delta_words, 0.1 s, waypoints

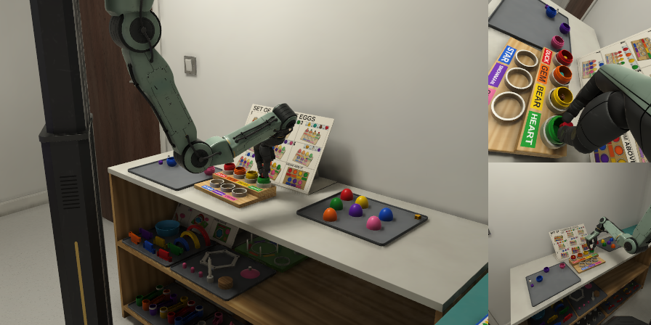R 65 614 1773, 0 100 0, -38 0 93, 1, tips 19 40 148, 22 66 150, 8 54 76, -13 52 68. Camera 1468, 0 31 95, 100 1 0

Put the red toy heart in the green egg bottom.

R down 1 tipaway 0 close 1t500499500i500500500m500499501r500500500
